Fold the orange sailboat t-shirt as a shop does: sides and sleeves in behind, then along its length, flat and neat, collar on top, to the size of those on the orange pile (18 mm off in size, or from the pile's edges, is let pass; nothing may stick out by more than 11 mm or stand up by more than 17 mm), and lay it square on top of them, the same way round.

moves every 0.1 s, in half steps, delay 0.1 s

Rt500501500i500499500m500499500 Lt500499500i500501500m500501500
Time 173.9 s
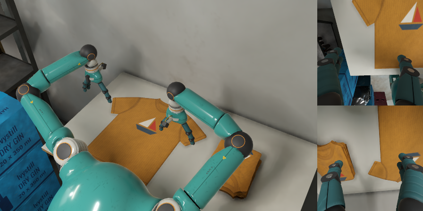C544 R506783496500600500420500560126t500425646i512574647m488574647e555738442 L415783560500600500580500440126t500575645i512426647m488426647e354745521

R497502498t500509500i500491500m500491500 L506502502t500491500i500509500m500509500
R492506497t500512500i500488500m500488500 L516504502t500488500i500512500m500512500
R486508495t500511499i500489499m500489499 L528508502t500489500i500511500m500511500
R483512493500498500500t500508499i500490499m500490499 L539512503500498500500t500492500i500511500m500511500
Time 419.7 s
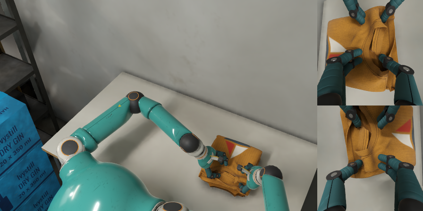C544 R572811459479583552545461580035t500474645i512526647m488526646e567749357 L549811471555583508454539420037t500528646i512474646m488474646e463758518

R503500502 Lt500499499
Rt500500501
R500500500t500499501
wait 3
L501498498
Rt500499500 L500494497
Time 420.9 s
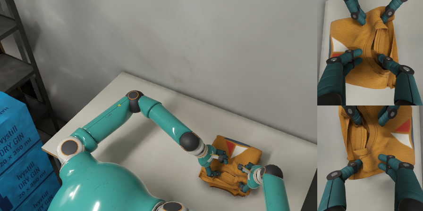C544 R572811459479583552546461580036t500473646i512526647m488526646e567749357 L548808470554583509455538420036t500527645i512474646m488474646e463756518

L492488497501498506500
R500500500498502499500 L490490497500498507500
R500500500498502496500 L484492501500496510500
R499500502496502495500 L480492501500496510500
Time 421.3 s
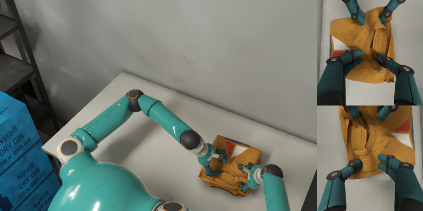C544 R572811459479583552546462580036t500473646i512526647m488526646e567749357 L546806470551586510454537419036t500527645i512474646m488474646e463755517

R500500500496502495500 L477494501499496512500
R500500500495502497500t500499499 L477496505499496512500
R500500500495502497500 L478498507499498512500
R499500502493502495500 L479502505499498512500
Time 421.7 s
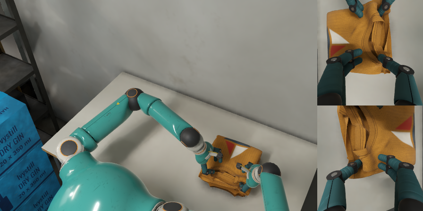C544 R572811459483585549546462581036t500473646i512526647m488526646e568750358 L542805470543589511454533418036t500527645i512474646m488474646e463752517

R499500502495502494500t500501500 L480506503497498510500
R499502502495504494500t500502500i500498500m500498500 L480510503497498510500
R499502502492504494500t500505499i500495499m500496499 L483512503497498510500
R500500503492504494500t500509498i500492498m500493498 L489514502499498509500
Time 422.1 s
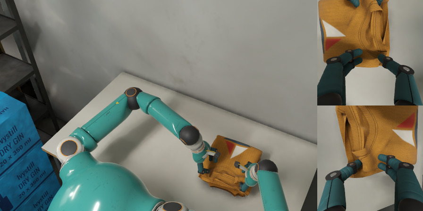C544 R572811459487588546546464581036t500473645i512526647m488526646e569750359 L537806471536593510452528417036t500527645i512474646m488474646e462752517

R500500503493502495500t500506499i500494499m500495499 L494516501498498506500
R500500503495502497500t500503500i500497500 L497516500498498506500
R500500503496502495500t500500501m500499501 L498514499
R499500502496502495500t500499501 L500514500499500502500
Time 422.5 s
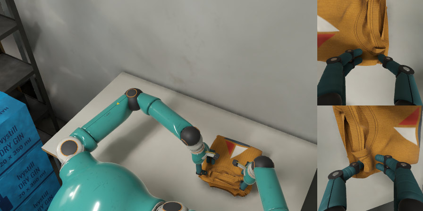C544 R572811459492591541547467582023t500479644i512519646m488520645e570751362 L535809471530595510452524415036t500527645i512474646m488474646e463754517

R500500500 L500512500
R500500500498500499500 L500508500
L500504500
Rt500499500
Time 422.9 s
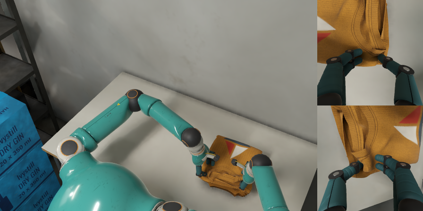C544 R572811459494592540547467582024t500478645i512519646m488520646e570751362 L535811471530595509452523415036t500527645i512474646m488474646e463755517

hold
Ri500501501 Lt500501501
hold
Rm500501500
Rt500501500i500499500m500499500 L500500500499500502500t500498500i500502500m500502500
R502500501493502503500t500509497i500493497m500493498 L500502500495500504500t500495500i500505500m500505500
R502500501489502505500t500520492i500485494m500485495 L500504497491500506500t500494500
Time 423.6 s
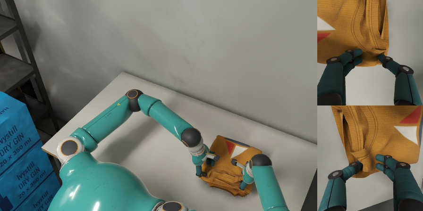C544 R572811459494592540546467582025t500477645i512520647m488520646e570751362 L535811471529595509452523415036t500527646i512474646m488474646e463755518

R500500503488500506500t500528487i500478491m500478492 L500504497490500507500t500495500i500505500m500505500
R500500500488500506500i500482493m500482493 L498504496491500506500t500494500i500505500m500505500
R500502497491500506500t500518491i500485494m500483493 L496502495t500494500i500505500m500505500
R498504496493500503500i500484494m500482493 L496502495t500494500i500505500m500505500
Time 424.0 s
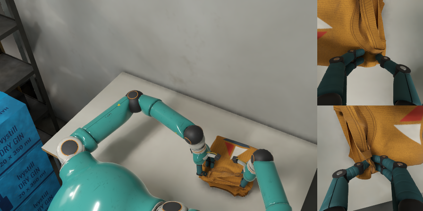C544 R572811459490594531548477585002t500491640i512509643m488512644e573753367 L534812471525597502451514414023t500520646i512481646m488479647e463757518

R496502495496500502500i500484493 L497502493t500494500i500505500m500506500
R497502493t500518490m500481492 L497502493t500494499i500505500m500506499
R497504493t500519490i500484493 L497500493t500494499i500505500m500507499
R497504493 L497500493503500500500t500494500i500505500m500507499
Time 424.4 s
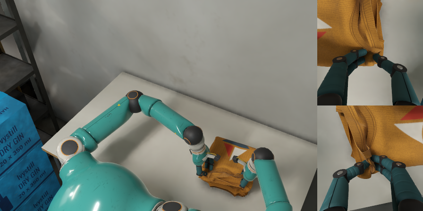C544 R572812458489595529548480585002t500491641i512509644m488512645e573753367 L534812469525597502451514414013t500513646i512486647m488481647e463757518

R497504493i500483492 L496502492t500495500i500506500m500507499
R496504492t500520489m500480491 L496502492504500498500t500495500i500506500m500507499
Lt500494499i500506499m500507499
R498504496 L498502496t500494499i500507499m500507499
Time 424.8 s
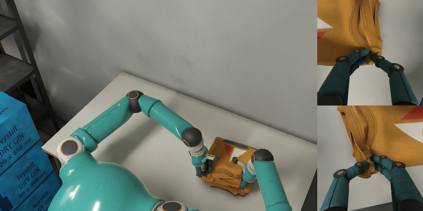C544 R571812457489595529548479585002t500491642i512509644m488512645e572753366 L533812468526596505451517414003t500508646i512490648m488486647e463756517

R498504496 Lt500494499i500507499m500507499
Li500508499
Lt500499499i500503498m500507499
Lm500507499
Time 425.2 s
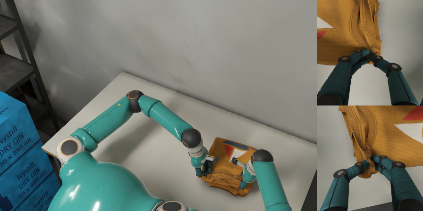C544 R571812457489595529548479585002t500491642i512509644m488512645e572753365 L533812468526596505451517414000t500507646i512492648m488490648e463756517

Lt500495498i500507497m500504498
Lt500483492i500515494m500512494
Lt500474484i500523489m500520489
Lt500470480i500527486m500524487
hold
Li500525486
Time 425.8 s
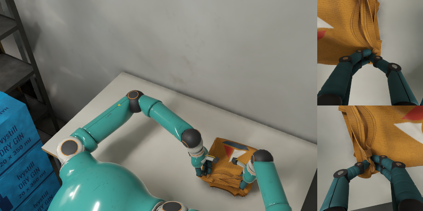C544 R571812457489595529548479585002t500491642i512509644m488512645e572753365 L533812468526596505451517414000t500504645i512495647m488491647e463756517

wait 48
R500502500500500500500 L500498500
R500498497501500498500 L500496500501500498500
R500494497504500498500 L500492500504498498500
R500490497504500498500 L500488500504498498500
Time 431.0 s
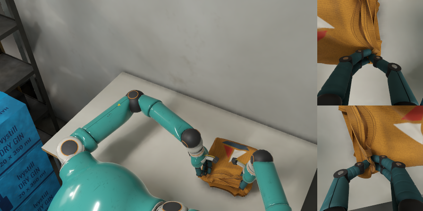C544 R571811457490595530548478585002t500492642i512509644m488512645e572753365 L533812468527596505452518414000t500504645i512495647m488491647e463756517

R500490497504500498500 L501488498504500498500
R500488497504500498500i500482492m500480491 L502488501505500496500
R500488497505500496500t500520489 L500488500505500496500
R500486497507500497500i500482491 L500486500505500496500
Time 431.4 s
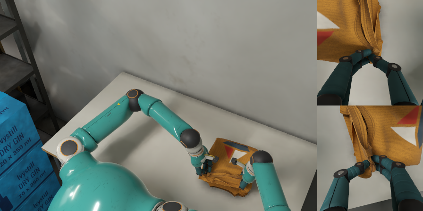C544 R571809456492594534548474584001t500492642i512509645m488511645e570751362 L533809468529595509452523415000t500504645i512495647m488491647e464753516

R500488497507500497500i500482491m500480491 L500486500505500496500
R500488497504500498500m500479490 L502488501504500498500
R500490500504500498500t500521488 L502492501504500498500
R500492500i500481491 L500494500
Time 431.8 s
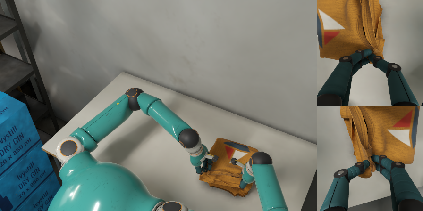C544 R571806456493593537547471583001t500492642i512509645m488511645e569750360 L533806468531594512453526416000t500504645i512495647m488491647e463751516

hold
L500498500
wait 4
R500504500
R500508500
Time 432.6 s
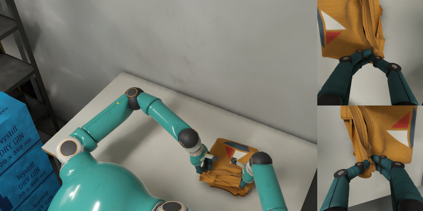C544 R571805456493592538547470583001t500492642i512508645m488511645e569749359 L533805468531594513453527416000t500504645i512495647m488491647e463751515

R502512501497500500500
R500512503
R500514503499500502500
R500514503499500502500
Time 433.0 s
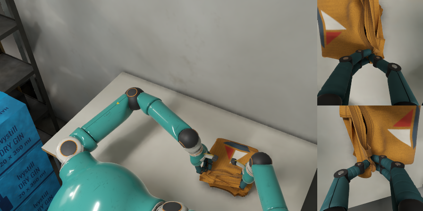C544 R571808456493593537547471583001t500492642i512508645m488511645e569750361 L533806468531594513453527416000t500504645i512495647m488491647e463751515

R502512501
R502510501497500500500
hold
hold
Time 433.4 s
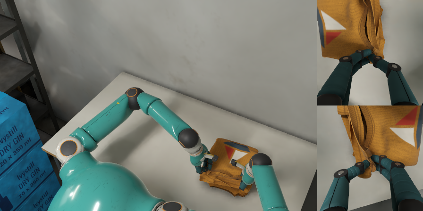C544 R571810456493593535547472584001t500492642i512508645m488511645e570751361 L533805468531594513453527416000t500504645i512495647m488491647e463751515

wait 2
Rt500520489i500482491m500480491
R500498503t500511495i500491495m500488495
R500496503500502497500t500496501i500504500m500501499
R500496503t500488503i500511501m500508501
